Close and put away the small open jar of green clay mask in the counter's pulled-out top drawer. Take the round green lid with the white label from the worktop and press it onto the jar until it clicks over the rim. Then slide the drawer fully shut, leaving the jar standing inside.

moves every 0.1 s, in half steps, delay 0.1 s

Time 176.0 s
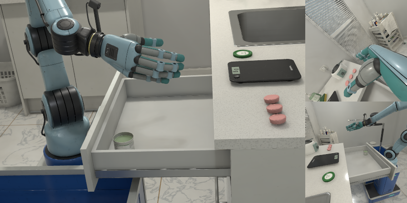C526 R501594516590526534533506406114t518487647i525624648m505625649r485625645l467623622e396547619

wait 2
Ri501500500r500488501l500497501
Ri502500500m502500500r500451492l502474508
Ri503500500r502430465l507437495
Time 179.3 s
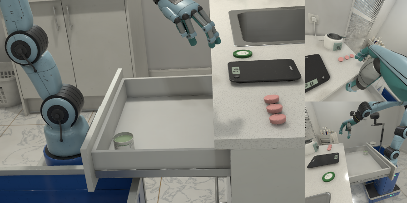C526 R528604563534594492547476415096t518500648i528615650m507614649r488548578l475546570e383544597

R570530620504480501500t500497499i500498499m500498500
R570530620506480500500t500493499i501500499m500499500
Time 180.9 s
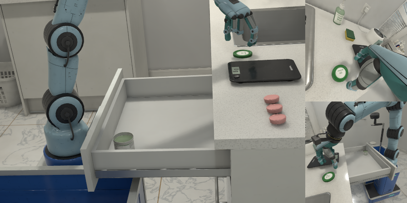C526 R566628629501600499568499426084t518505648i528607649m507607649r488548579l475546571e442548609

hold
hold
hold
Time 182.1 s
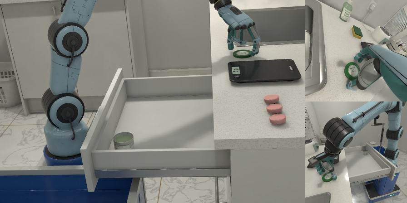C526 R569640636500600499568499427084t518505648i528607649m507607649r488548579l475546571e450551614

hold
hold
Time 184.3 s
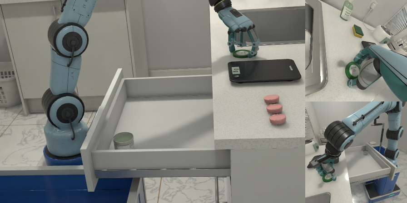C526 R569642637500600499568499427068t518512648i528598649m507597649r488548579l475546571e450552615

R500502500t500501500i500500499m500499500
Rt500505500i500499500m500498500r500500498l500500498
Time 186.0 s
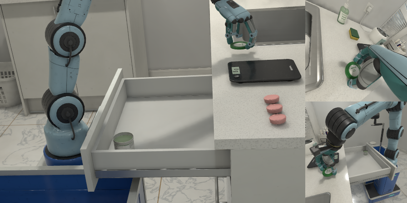C526 R566632634503600500567498426067t518512648i529597649m508597649r488549571l475548564e444549612

R398488423510520461500
R389492415509520463500
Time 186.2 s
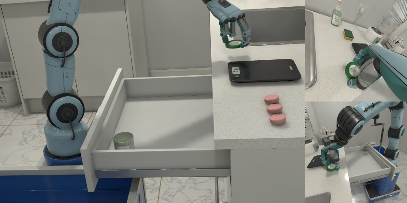C526 R560629629513599502563494422067t518512648i529597649m508597649r488549571l475548564e434546607

R386494414508520468500
R388496414506522479500
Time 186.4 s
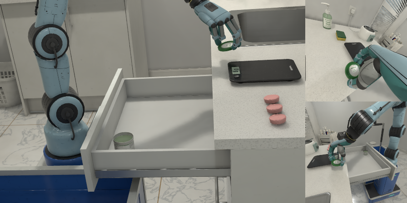C526 R551628622524597504557489419067t518512648i529597649m508597649r488549571l475548564e421544602

R389496415501526489500
R391498417499528496500
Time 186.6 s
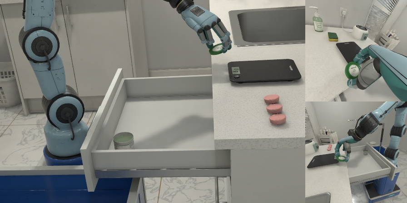C526 R542628615533594505551487415067t518512648i529597649m508597649r488549571l475548564e410543597

R393498416498528501500
R392500414499526503500
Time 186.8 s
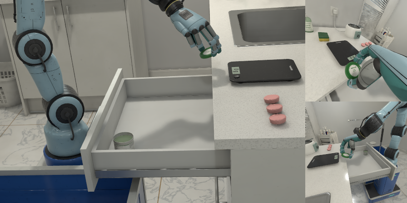C526 R536628609535594503546486412067t518512648i529597649m508597649r488549571l475548564e401543593

R392500414497524503500
R393500416497524503500
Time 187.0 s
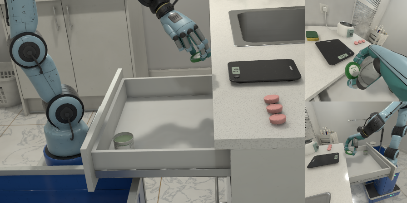C526 R524628600535594500537486408067t518512648i529597649m508597649r488549571l475548564e393544590

R393500416497524503500
R393500416499524503500
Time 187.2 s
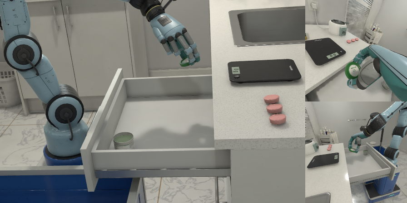C526 R515628593535594497531485406067t518512648i529597649m508597649r488549571l475548564e384545588

R392498414499524503500
R393498416497526503500
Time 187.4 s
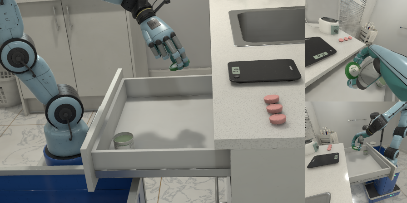C526 R506628585535594495525485404067t518512648i529597649m508597649r488549571l475548564e376547586

R393500416497526503500
R393500416498528505500
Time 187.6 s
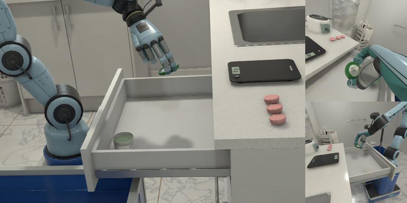C526 R497628578534594492518485403067t518512648i529597649m508597649r488549571l475548564e367550585

R394500414501528508500
R396502413506526517500
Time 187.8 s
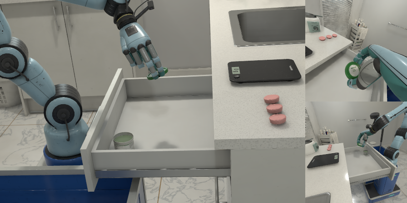C526 R488628570533594489511485402067t518512648i529597649m508597649r488549571l475548564e359553586

R398504412510522524500
R401506413515520533500
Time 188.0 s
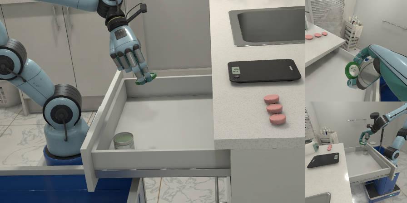C526 R479628563530595488504486401067t518512648i529597649m508597649r488549571l475548564e352556591

R406508418517522537500
R420520428517522537500
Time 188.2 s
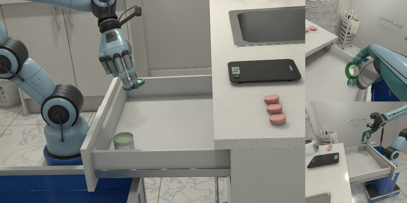C526 R471629556521597491499491400067t518512648i529597649m508597649r488549571l475548564e348558600

R435532440515520533500
R450556454510512524500
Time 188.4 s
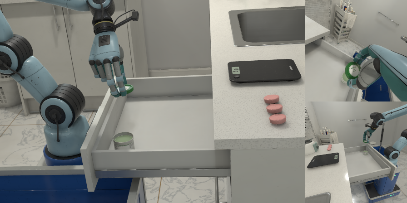C526 R463631549511599495493495400067t518512648i529597649m508597649r488549571l475548564e351557610

R465572465
R478572480e526502514
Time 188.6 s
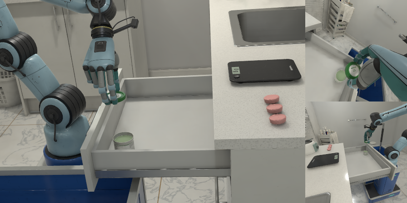C526 R458634545503600499489499401067t518512648i529597649m508597649r488549571l475548564e356555615

R490560491e516508505
R497534497
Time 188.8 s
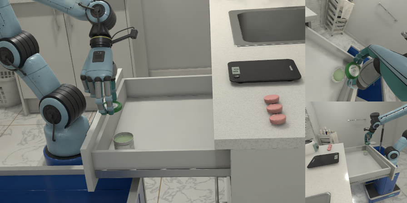C526 R455641543501600499488499401067t518512648i529597649m508597649r488549571l475548564e359555617

hold
R500504500
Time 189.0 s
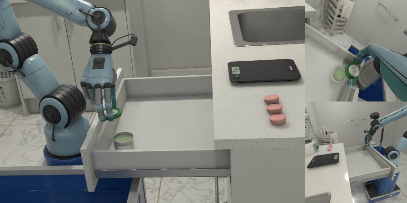C526 R455645542500600499488499401067t518512648i529597649m508597649r488549571l475548564e360556617

hold
hold
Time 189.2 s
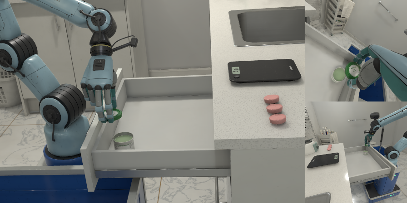C526 R455646542500600499488499401067t518512648i529597649m508597649r488549571l475548564e360556617

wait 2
R506514500
R515530501500502500500
R528552501
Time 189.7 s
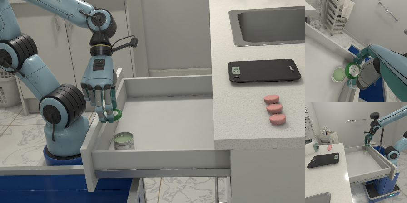C526 R455646542500600499488499401067t518512648i529597649m508597649r488549571l475548564e360556617

R535566503
R533570504
